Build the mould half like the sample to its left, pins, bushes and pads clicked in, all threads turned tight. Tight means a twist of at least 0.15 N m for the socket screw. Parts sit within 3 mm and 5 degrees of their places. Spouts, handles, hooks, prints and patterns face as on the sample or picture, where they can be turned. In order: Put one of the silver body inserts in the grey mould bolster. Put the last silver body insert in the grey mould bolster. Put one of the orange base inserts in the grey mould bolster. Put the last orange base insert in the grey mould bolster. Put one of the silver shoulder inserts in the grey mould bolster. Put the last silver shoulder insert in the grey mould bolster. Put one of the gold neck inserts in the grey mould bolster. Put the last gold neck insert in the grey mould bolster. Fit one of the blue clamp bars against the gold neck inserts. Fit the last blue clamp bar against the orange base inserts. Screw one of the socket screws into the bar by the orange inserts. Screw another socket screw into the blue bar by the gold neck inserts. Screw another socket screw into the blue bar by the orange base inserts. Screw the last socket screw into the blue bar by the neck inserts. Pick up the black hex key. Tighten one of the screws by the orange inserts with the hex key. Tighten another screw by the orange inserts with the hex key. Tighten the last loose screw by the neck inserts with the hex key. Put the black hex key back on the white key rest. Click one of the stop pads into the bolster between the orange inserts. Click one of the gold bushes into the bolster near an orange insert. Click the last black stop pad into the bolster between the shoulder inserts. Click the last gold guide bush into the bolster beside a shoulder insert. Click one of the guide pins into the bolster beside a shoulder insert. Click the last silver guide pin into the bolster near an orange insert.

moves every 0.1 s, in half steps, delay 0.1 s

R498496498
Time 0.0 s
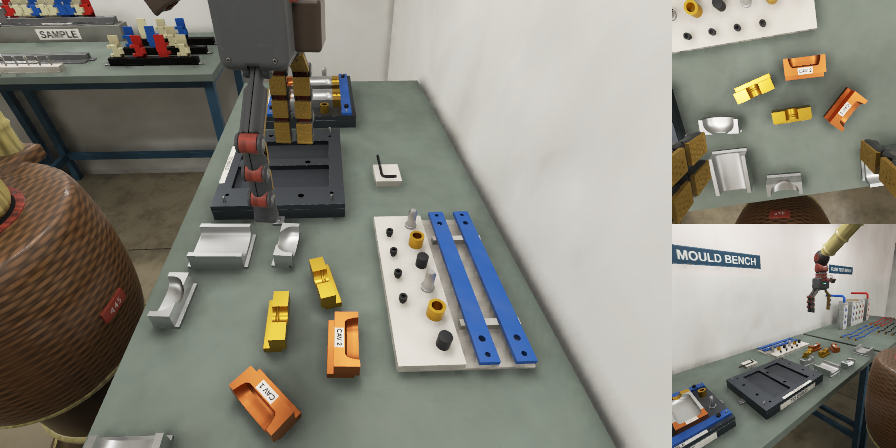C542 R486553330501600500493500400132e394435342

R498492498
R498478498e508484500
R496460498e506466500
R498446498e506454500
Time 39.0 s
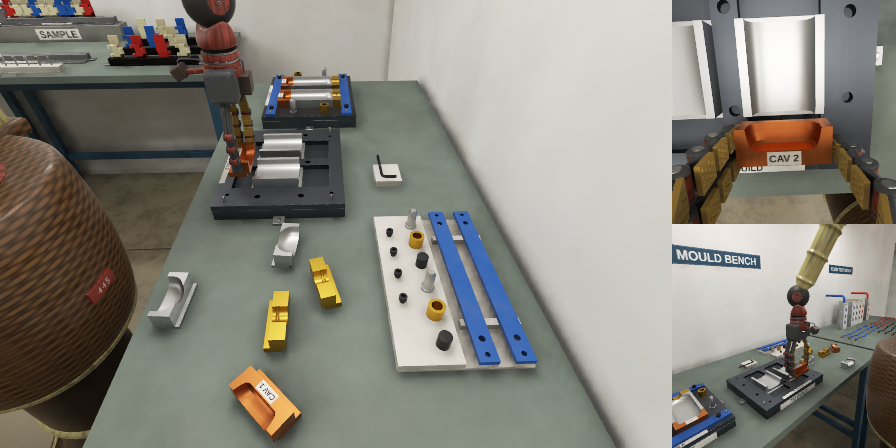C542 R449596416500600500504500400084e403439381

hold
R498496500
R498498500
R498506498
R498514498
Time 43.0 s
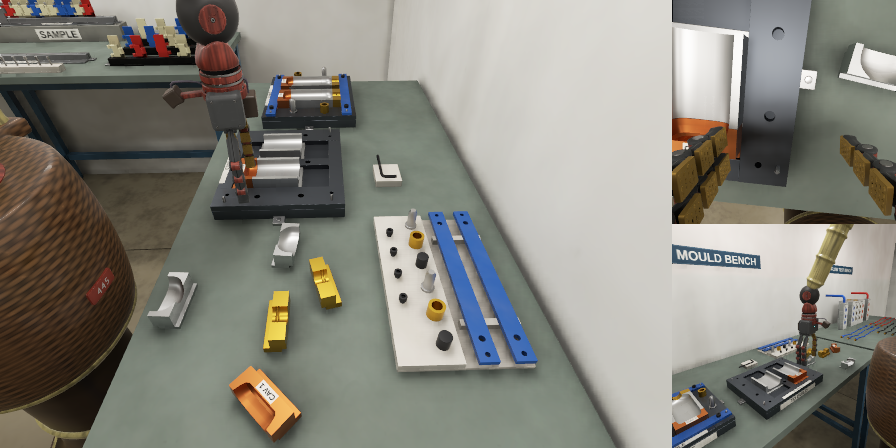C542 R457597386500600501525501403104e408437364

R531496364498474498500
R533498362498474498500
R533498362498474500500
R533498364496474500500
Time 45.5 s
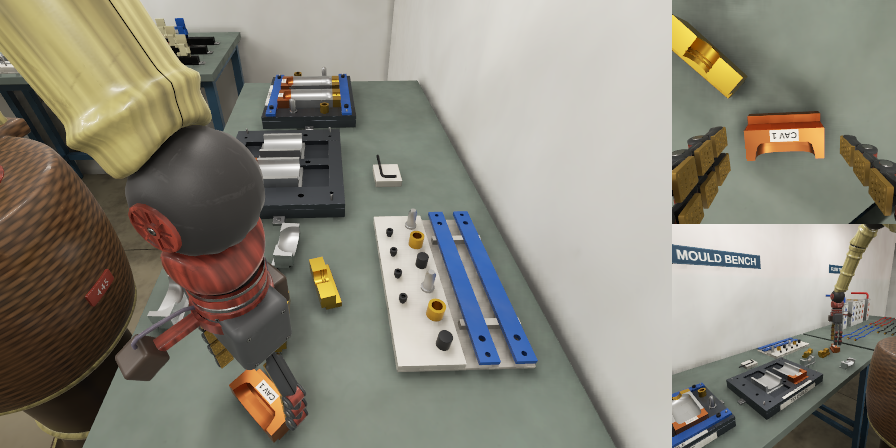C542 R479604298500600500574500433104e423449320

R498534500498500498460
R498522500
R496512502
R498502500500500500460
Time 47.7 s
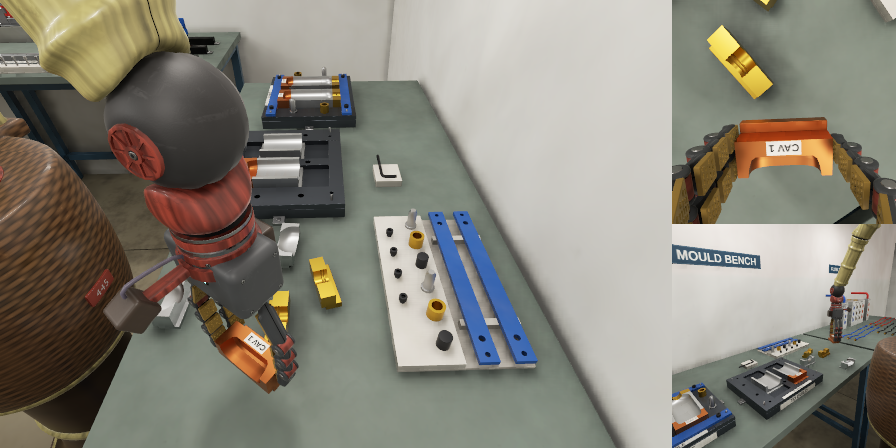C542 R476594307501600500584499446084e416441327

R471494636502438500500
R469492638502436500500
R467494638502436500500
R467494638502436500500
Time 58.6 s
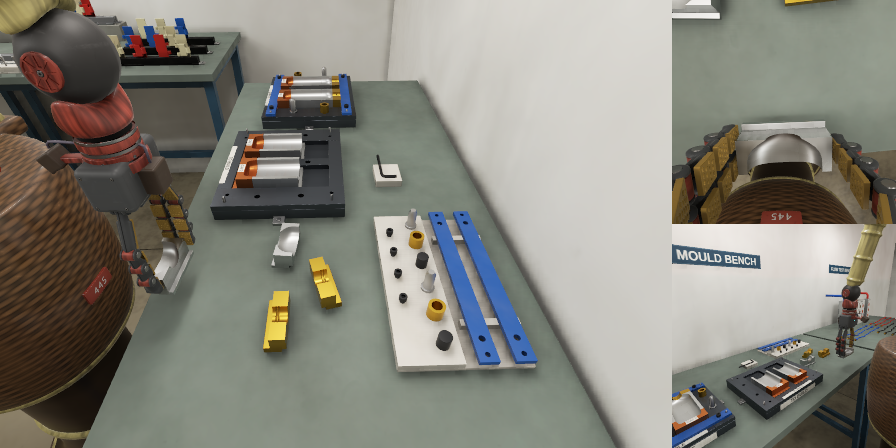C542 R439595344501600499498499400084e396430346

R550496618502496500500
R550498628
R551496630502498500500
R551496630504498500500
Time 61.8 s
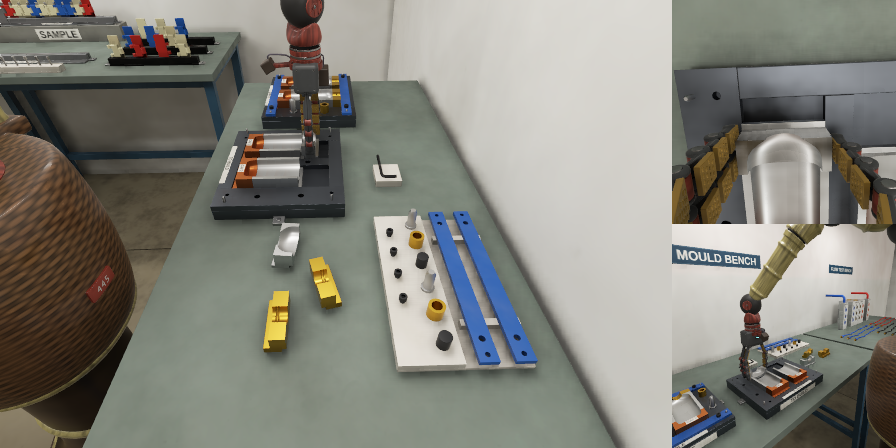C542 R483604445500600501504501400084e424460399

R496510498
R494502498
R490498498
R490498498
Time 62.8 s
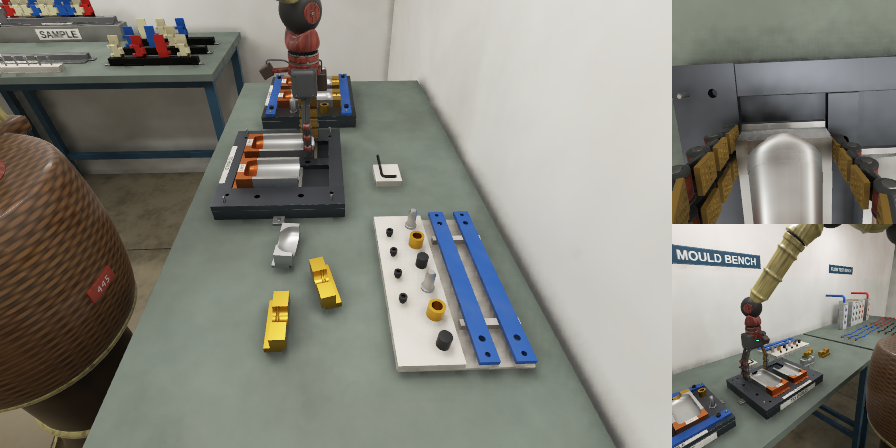C542 R482606445501600500504500400084e424460399

R496498498500500502508
R496498498500500500500
hold
hold
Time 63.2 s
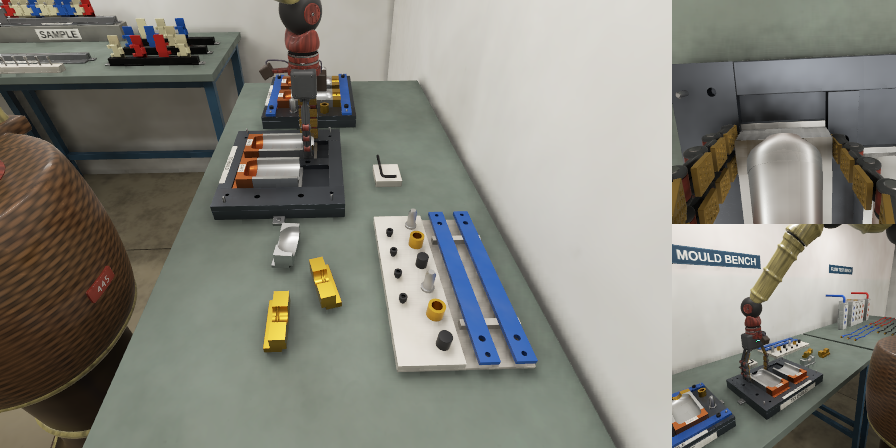C542 R481606445500600500504500400092e424460399

hold
hold
hold
R498484498
R496470496500500500512
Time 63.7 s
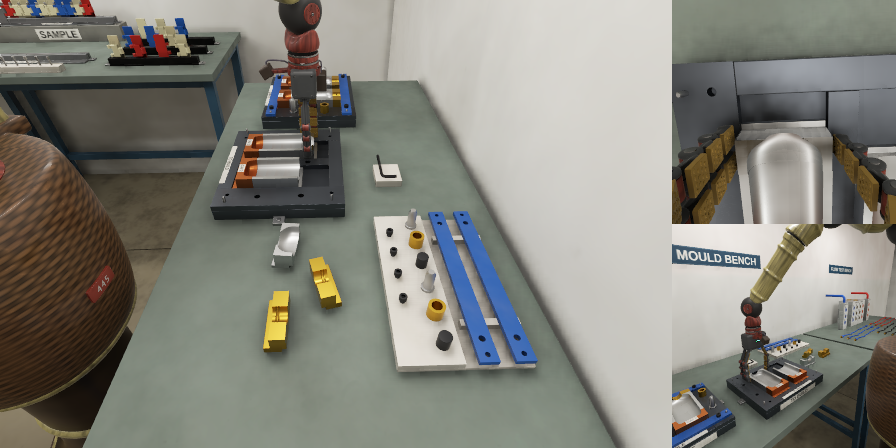C542 R482606445500600500504500400092e424460399

R496454492
R496450480
R496460456500502500500
R494480426
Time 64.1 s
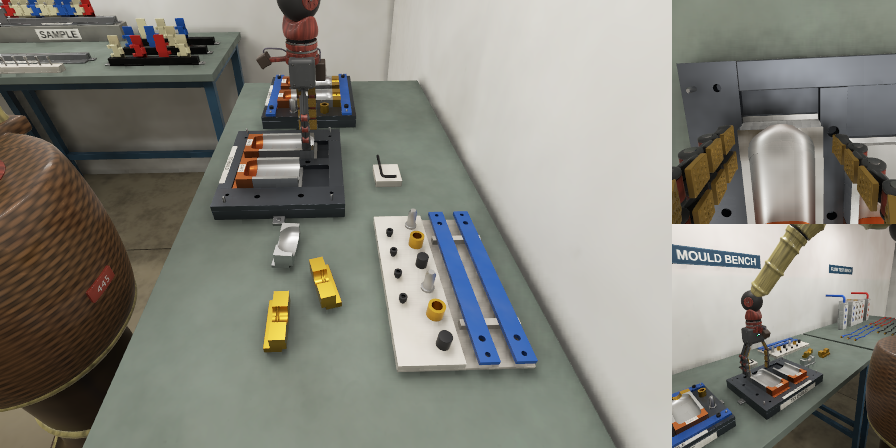C542 R481598443500600501504501400093e421454395

R492494394500504500500
R492496374500506500500
R489496362500506500500
R489496360498506500500
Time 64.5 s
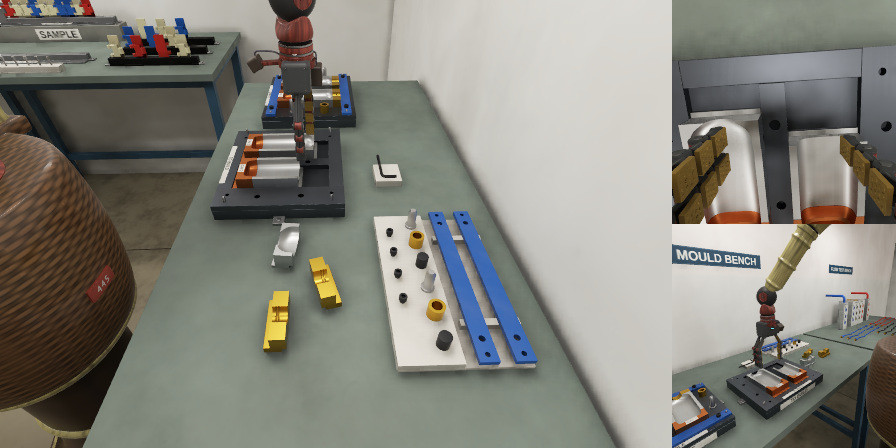C542 R480597421500600501501501400104e420447382

R489498360498506500500
R489498360498506500500
R489498360498506500500
R489498364
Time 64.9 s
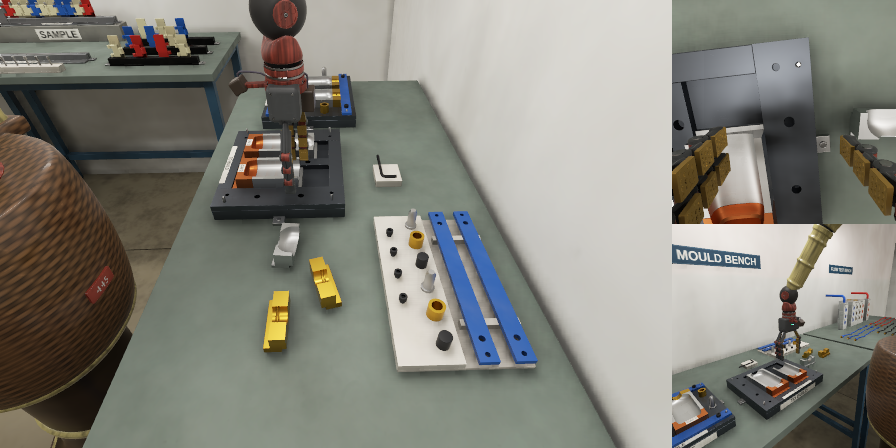C542 R478597393500600501497501400104e419443368

R492506380498504500500
R492516404498504500500
R496520438
R498520466496502500500
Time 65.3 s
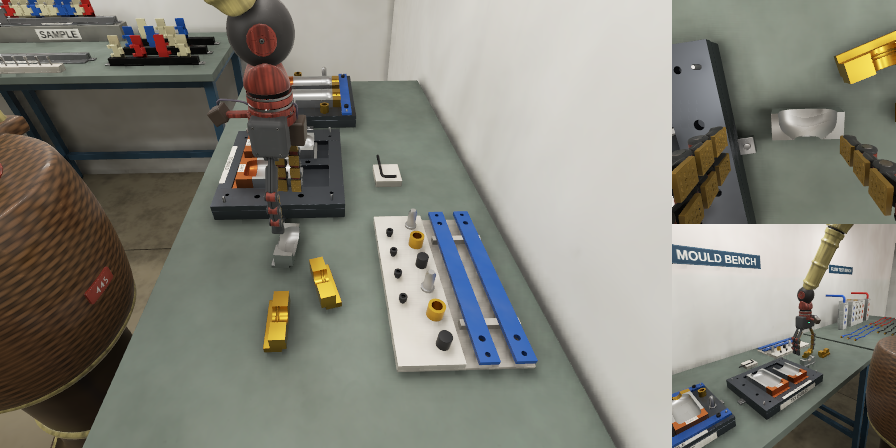C542 R476599370500600502494502400104e420443358

R498512486
hold
R498496498
hold
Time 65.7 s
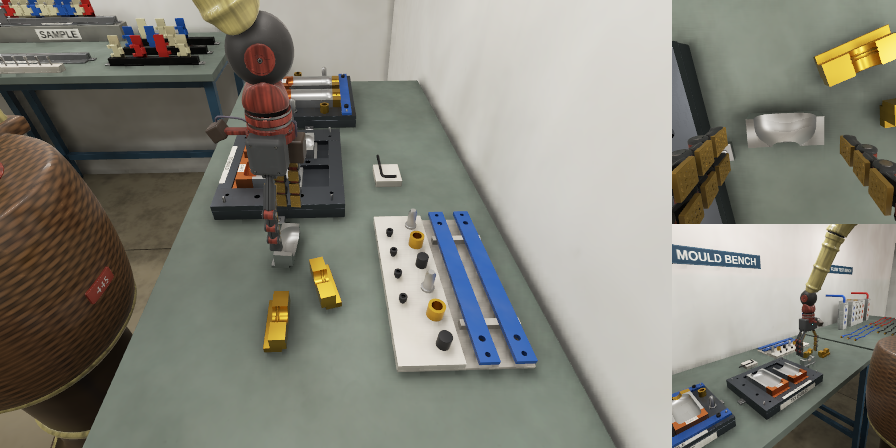C542 R476602368500600500493500400104e421444358

hold
hold
R498504498
R498510498
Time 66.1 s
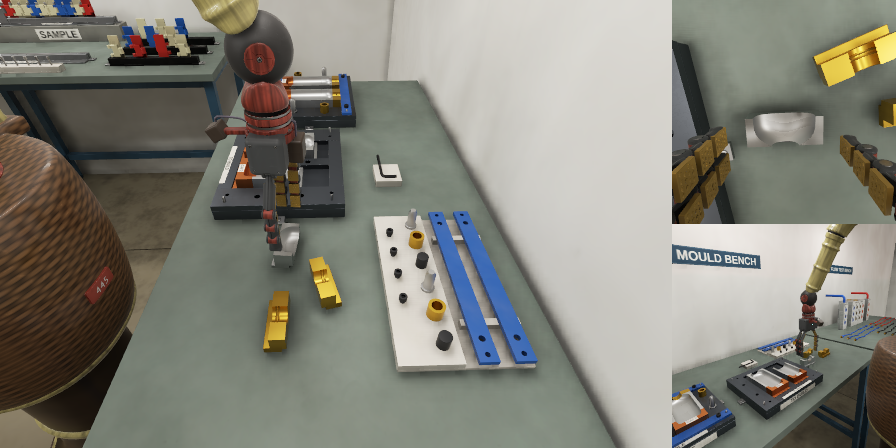C542 R476602367500600500493500400104e421444358

R498524496
R498532496500500498460
R498538498500500500460
R498534498500500500460
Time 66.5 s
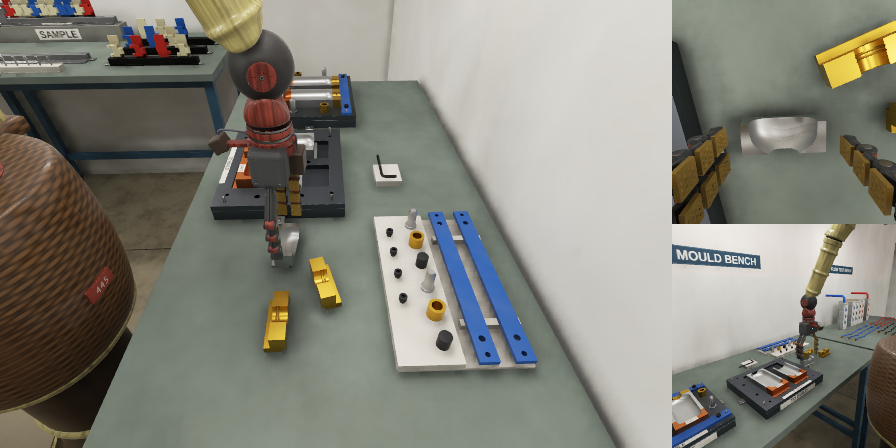C542 R476609367500600500493500400104e425448358

R498524498
R498510498502500498500
R498500498502500498460
R496498498500500498460
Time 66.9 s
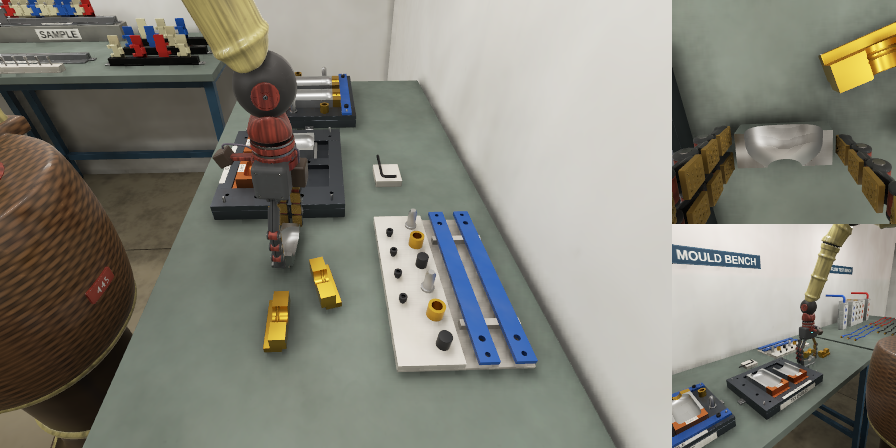C542 R477612367500600500493500400089e427450358

R496498498500500500460
R498498500500500500490
R498498498500500500490
R498498498500500500490
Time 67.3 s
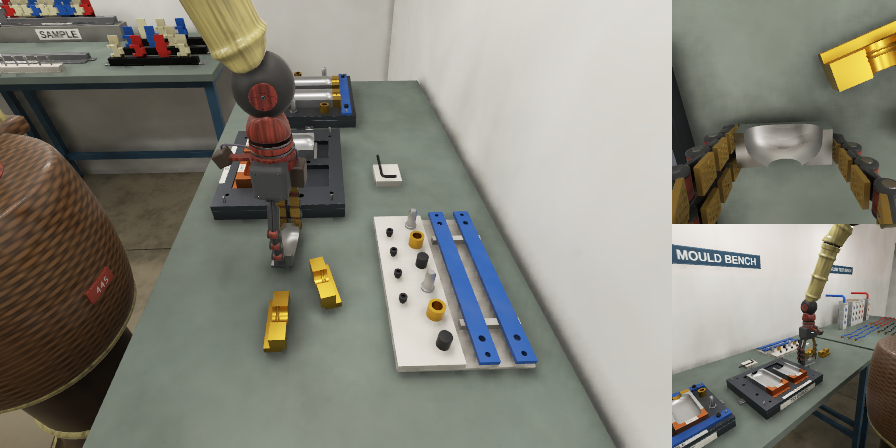C542 R476612367501600500493500400084e427450358

R498498498
hold
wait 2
R498486498
R498472498
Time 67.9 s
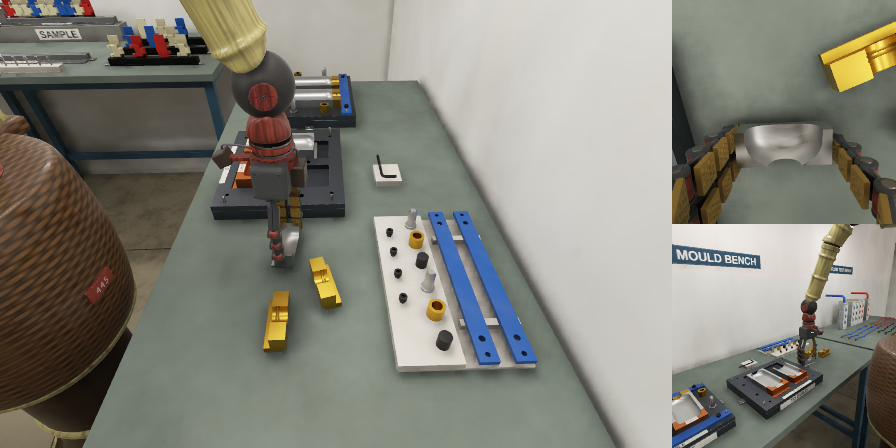C542 R476612367500600500493500400084e427450358

R498444500
R496426500500496500500
R500420506500486500500
R502434514500470500500
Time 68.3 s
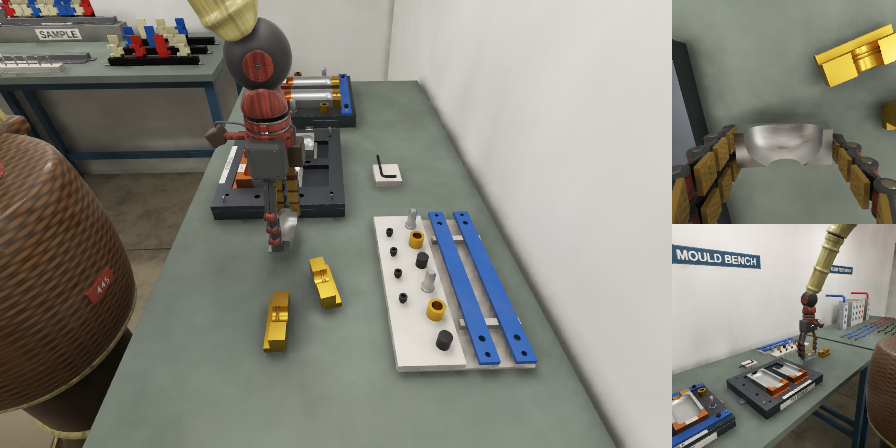C542 R476599368501600500497500400084e419442357

R504458526500448500500
R506480536500430500500
R506492546500414500500
R506496550500404500500
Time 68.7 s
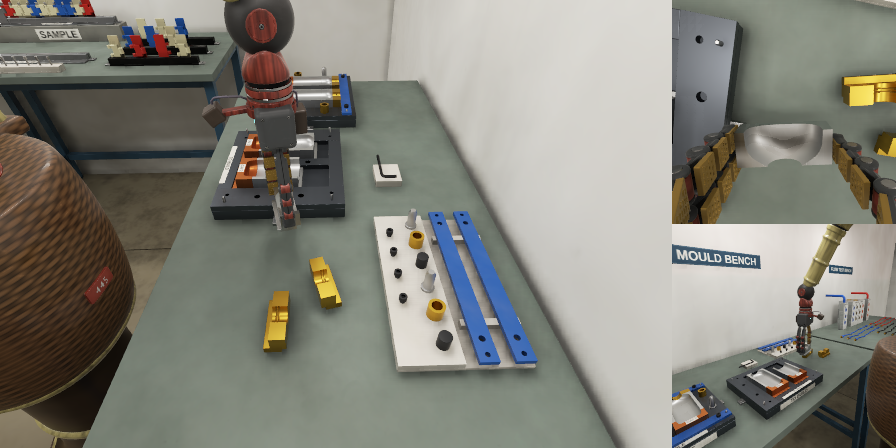C542 R478594375501600500542500409084e417440361

R504496552500400500500
R504496550502400500500
R506494550502400500500
R508494550502398500500
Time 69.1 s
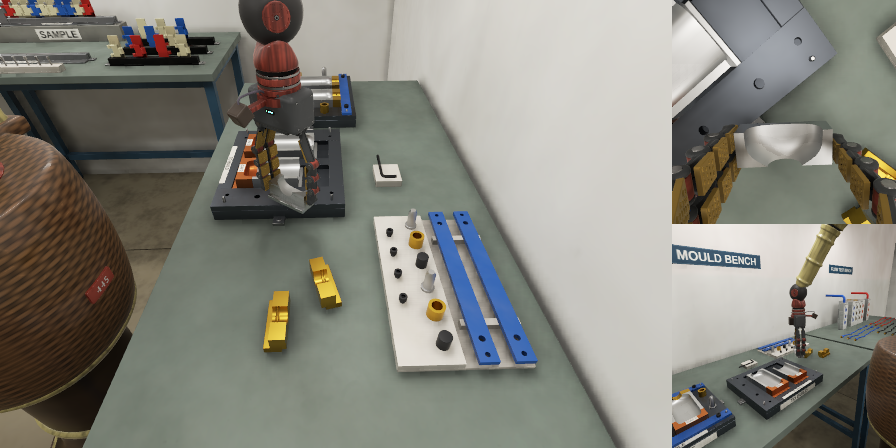C542 R479594386500600500591500459084e418442366

R506496552500398500500
R504496552500400500500
R506496552502400500500
R506496552502400500500
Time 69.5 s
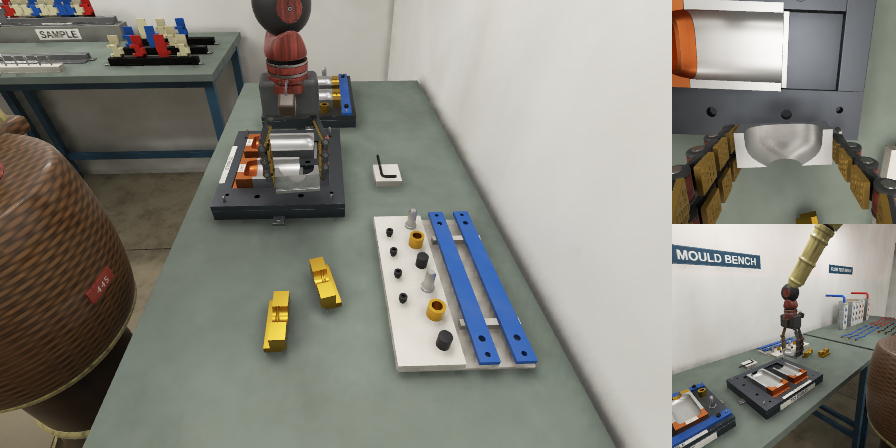C542 R481594397500600499595500530084e419443372

R506496552502400500500
R506494552502400498500
R506496550502400500500
R506494550502402500500
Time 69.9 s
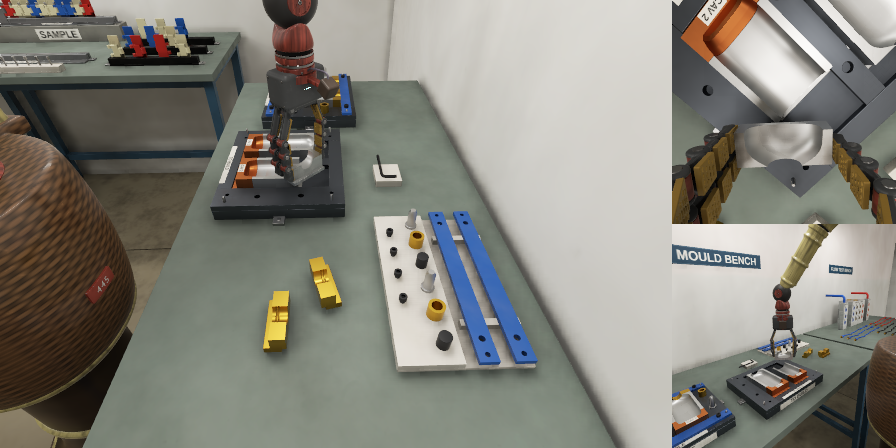C542 R483594408500600500553500585084e420446377

R504496544502412500500
R502498536502426498500
R500504524500448498500
R500506514500468500500
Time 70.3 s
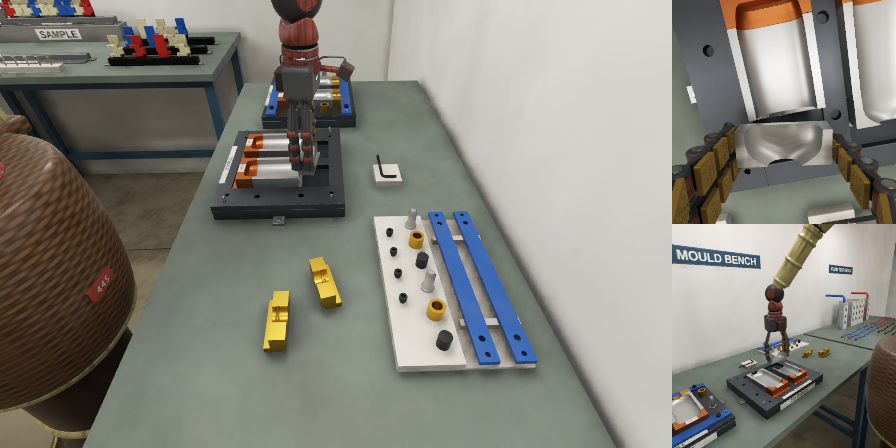C542 R484595416501600500502500600084e421448381

R498504504
R500498500502496500500
hold
hold
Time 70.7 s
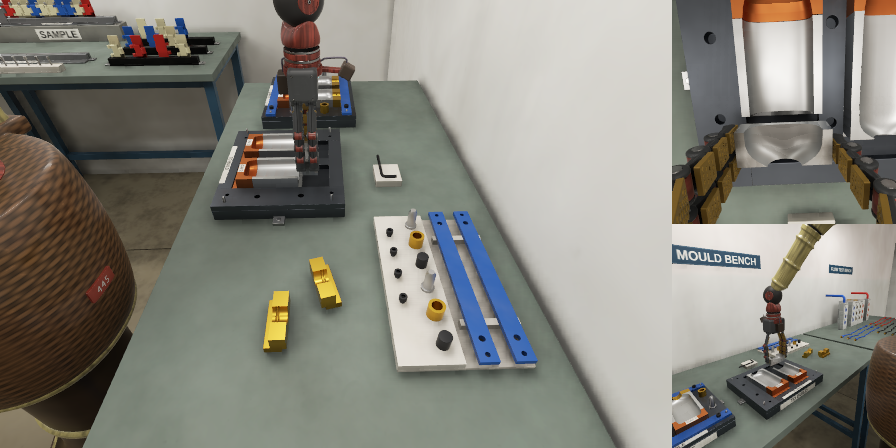C542 R484596417500600501496500600084e422449382

hold
hold
R496500498
R496508496
R496518494500500502500
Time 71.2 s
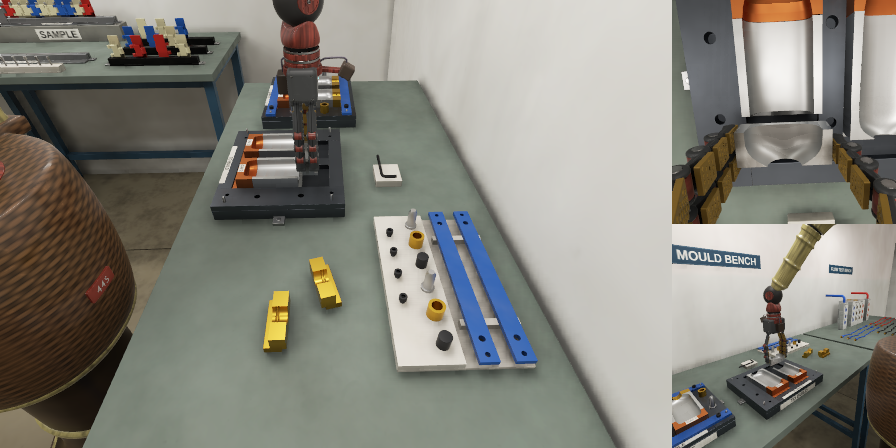C542 R484596417500600501496499600084e422449382

R498524496
R498524498
R498516498
R496506500
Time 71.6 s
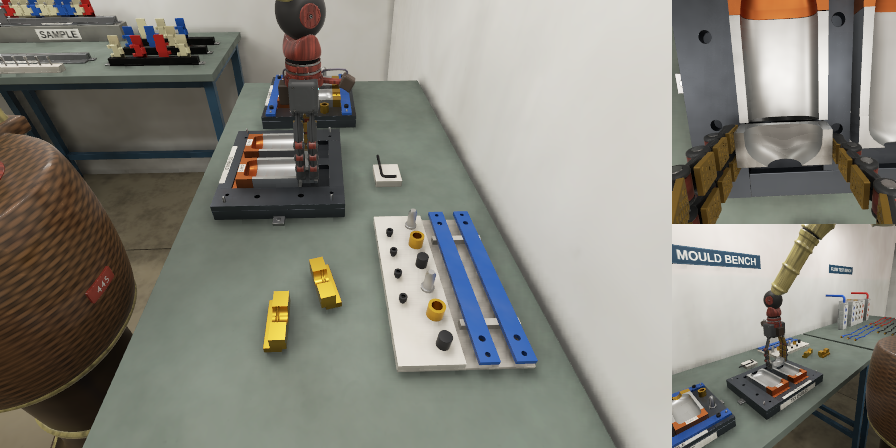C542 R484602417499600500496500600084e425452383

R496502500
R496504498
R498508498
R498512498
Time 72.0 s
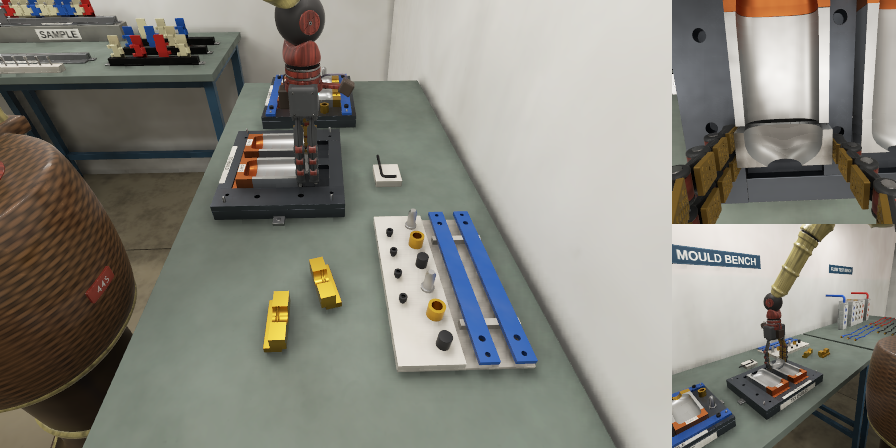C542 R484604417500600501496499600084e426453384

R498508500
R496502498
R492498498
R490498498
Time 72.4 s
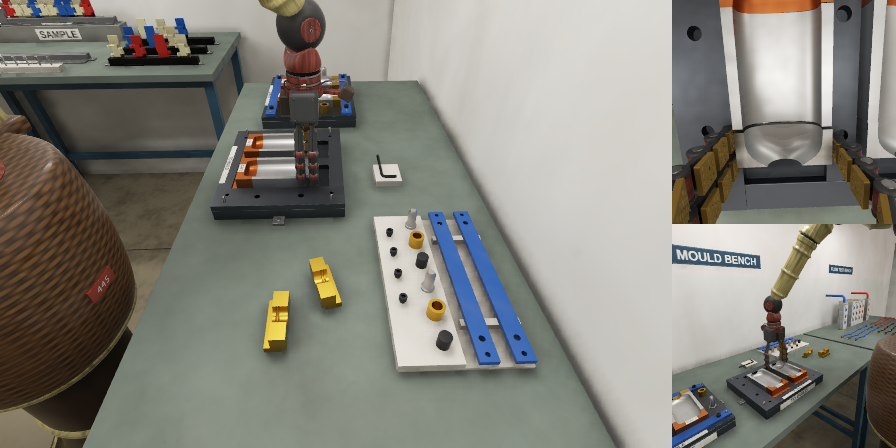C542 R484606417500600500496500600084e426454384

R490498498500500500500
R490498498
hold
hold
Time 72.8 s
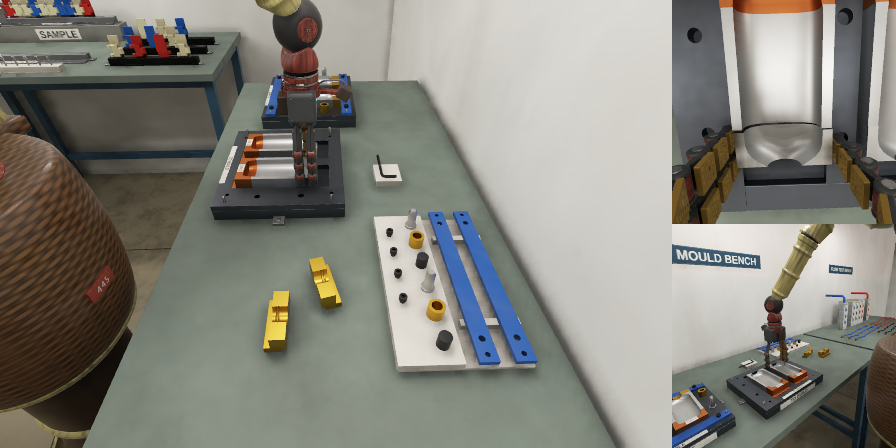C542 R483606417500600500495500600084e426454384

hold
R492500498500502502510
R492500498500502502508
hold
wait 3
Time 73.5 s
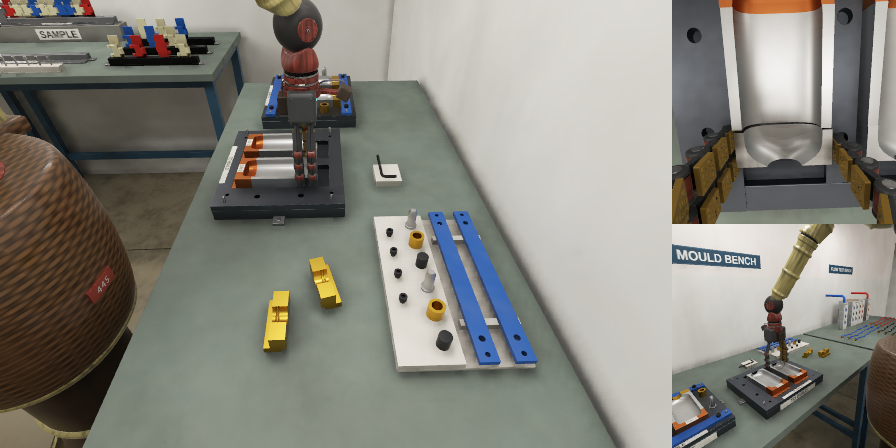C542 R483606417500600500495500600086e426454384

hold
hold
hold
hold
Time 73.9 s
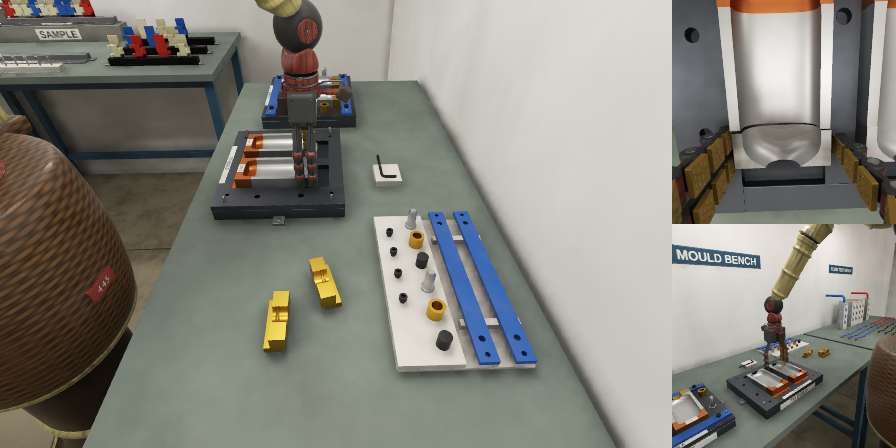C542 R483606417500600501495499600091e426454384

R492484496
R492472496500502502513
R492454492498504502500
R498448490500508500500
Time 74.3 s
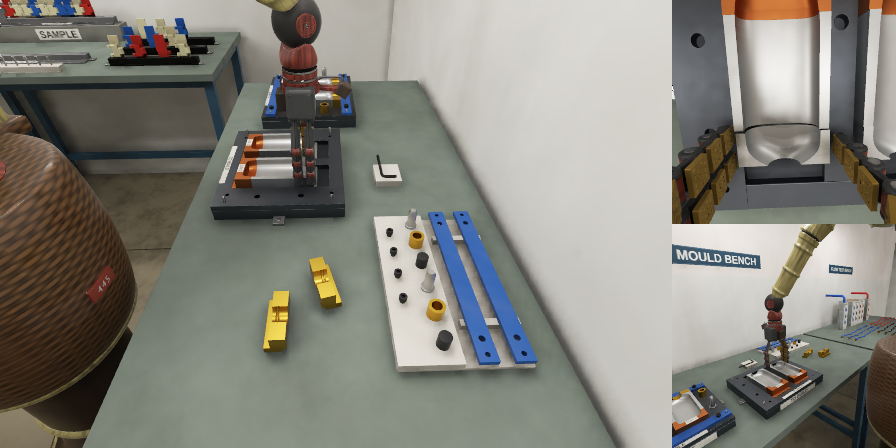C542 R482603417500600501496499600092e424453384

R504460480500524500500
R506480462500542500500
R510492442498564500500
R512494428500582500500
